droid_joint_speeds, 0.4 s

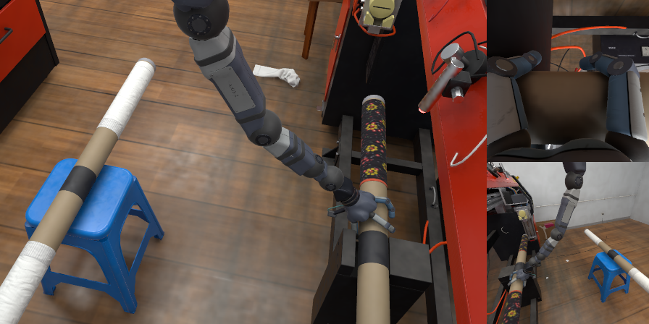R joints -10 20 38 8 -11 -40, 531 44 558, 73 -2 -68, 49 71 51, 92, tips 0 -63 146, 43 -9 143, -10 45 143, -46 8 144. Torso joints 281. Base. Camera 208 -742 1658, -9 65 -76, 98 20 5

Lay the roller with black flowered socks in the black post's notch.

[0.01, 0.00, 0.00, 0.00, 0.00, -0.01, 0.00, 0.000, -0.037, 0.001, 0.052, 0.016, 0.004, 0.031, 0.084, -0.004, -0.047, -0.016, 0.004, 0.000, 0.000, 0.000, 0.000]
